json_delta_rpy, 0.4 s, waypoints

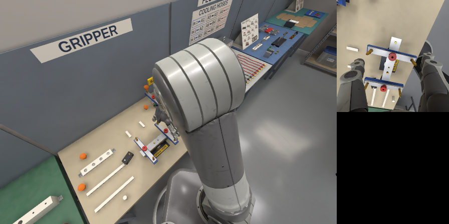R 413 251 1032, 0 0 -100, -43 -90 0, 152, tips 0 -91 177, 30 89 181, 0 88 179, -30 92 178. Base. Camera 13 169 1726, 59 10 -80, 17 -99 0

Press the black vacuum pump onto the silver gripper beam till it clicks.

{"arm": {"position": {"x": -9.2, "y": 11.5, "z": 9.8}, "rotation": {"roll": 0.0, "pitch": 0.0, "yaw": 7.0}, "grip": 0.89, "thumb": {"thumb_x": 0.0, "thumb_y": 10.4, "thumb_z": -1.2}, "index": {"index_x": 0.0, "index_y": -10.9, "index_z": -2.3}, "middle": {"middle_x": 0.0, "middle_y": -10.6, "middle_z": -0.9}, "ring": {"ring_x": 0.0, "ring_y": -13.9, "ring_z": 0.0}}}
